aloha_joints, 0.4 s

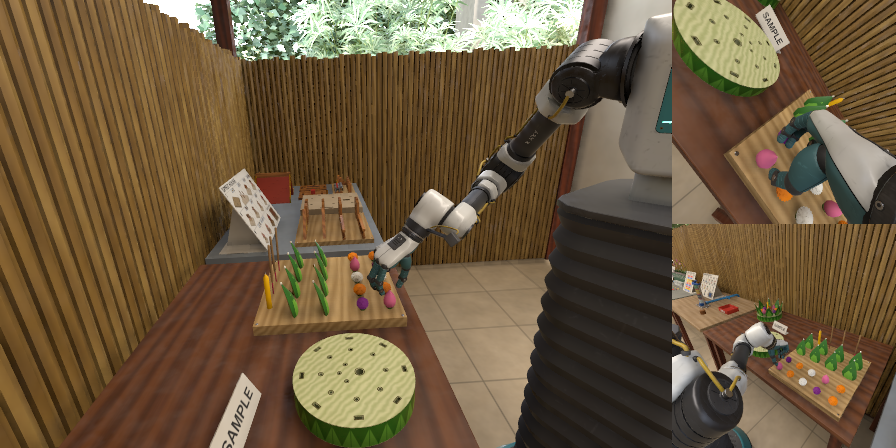R joints -32 41 118 4 -54 36, 306 -409 65, -3 -18 -98, 99 -16 0, 39, tips 15 20 124, 24 74 125, 6 74 125, -10 40 66, -22 39 60. Torso joints 448. Base. Camera 788 150 493, -48 -81 -33, -85 52 -4
[-0.563, 0.711, 2.067, 0.068, -0.944, 0.633, 0.40, 0.015, 0.020, 0.124, 0.024, 0.074, 0.125, 0.006, 0.074, 0.125, -0.010, 0.040, 0.066, -0.022, 0.039, 0.060, 0.448, 0.000, 0.000, 0.000]

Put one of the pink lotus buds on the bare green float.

[-0.522, 0.598, 1.967, 0.032, -0.872, 0.545, 0.31, 0.015, 0.025, 0.124, 0.024, 0.069, 0.125, 0.006, 0.070, 0.125, -0.010, 0.040, 0.066, -0.021, 0.038, 0.059, 0.448, 0.000, 0.000, 0.000]
